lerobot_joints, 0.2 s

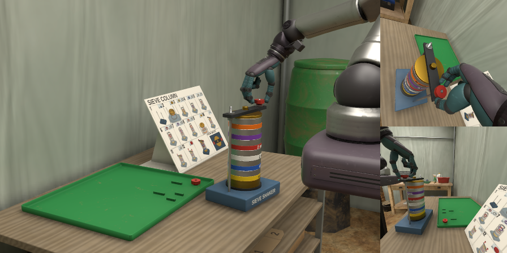R joints 99 53 72 93 -15 59 -75, 413 -293 306, 0 0 -100, 74 67 0, 35, tips 15 22 124, 24 72 125, 7 71 125, -10 40 66, -21 39 59. Torso joints 784. Base. Camera -113 1058 551, 48 -84 -23, -87 -50 0
{"j1.pos": 98.7, "j2.pos": 53.1, "j3.pos": 72.0, "j4.pos": 92.8, "j5.pos": -15.1, "j6.pos": 59.0, "j7.pos": -75.3, "grip.pos": 36, "thumb_x.pos": 15.2, "thumb_y.pos": 21.9, "thumb_z.pos": 124.2, "index_x.pos": 24.2, "index_y.pos": 72.0, "index_z.pos": 125.0, "middle_x.pos": 6.5, "middle_y.pos": 71.1, "middle_z.pos": 125.4, "ring_x.pos": -10.0, "ring_y.pos": 40.4, "ring_z.pos": 65.8, "little_x.pos": -21.5, "little_y.pos": 39.2, "little_z.pos": 59.3, "t1.pos": 784.4, "forward.pos": 0.0, "left.pos": 0.0, "turn_left.pos": 0.0}

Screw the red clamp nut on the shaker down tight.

{"j1.pos": 92.0, "j2.pos": 59.5, "j3.pos": 73.0, "j4.pos": 83.0, "j5.pos": -19.2, "j6.pos": 76.7, "j7.pos": -90.5, "grip.pos": 28, "thumb_x.pos": 15.2, "thumb_y.pos": 26.0, "thumb_z.pos": 124.2, "index_x.pos": 24.2, "index_y.pos": 68.7, "index_z.pos": 125.0, "middle_x.pos": 6.5, "middle_y.pos": 66.1, "middle_z.pos": 125.4, "ring_x.pos": -10.0, "ring_y.pos": 40.5, "ring_z.pos": 66.0, "little_x.pos": -21.1, "little_y.pos": 39.1, "little_z.pos": 59.5, "t1.pos": 784.4, "forward.pos": -0.1, "left.pos": 0.1, "turn_left.pos": 0.0}
